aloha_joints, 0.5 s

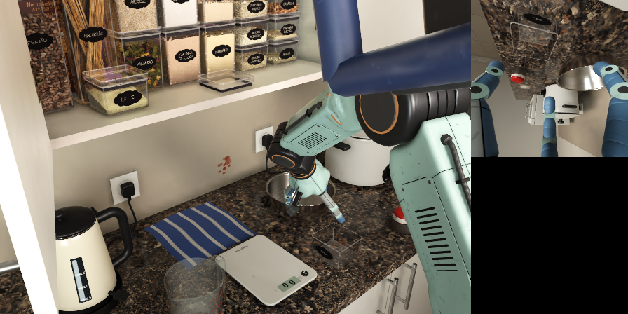R joints 16 27 97 -51 43 33, 530 -297 182, 15 -61 -78, 95 -14 29, 99, tips 0 -78 147, 66 38 147, -15 9 146. Torso joints 318. Camera -46 415 719, 71 -56 -43, -62 -78 -2
[0.285, 0.463, 1.692, -0.885, 0.751, 0.577, 0.69, 0.000, -0.078, 0.147, 0.066, 0.038, 0.147, -0.015, 0.009, 0.146, 0.318]

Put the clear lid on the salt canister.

[0.286, 0.326, 1.631, -0.518, 0.688, -0.062, 0.69, 0.000, -0.078, 0.147, 0.066, 0.038, 0.147, -0.015, 0.008, 0.146, 0.318]
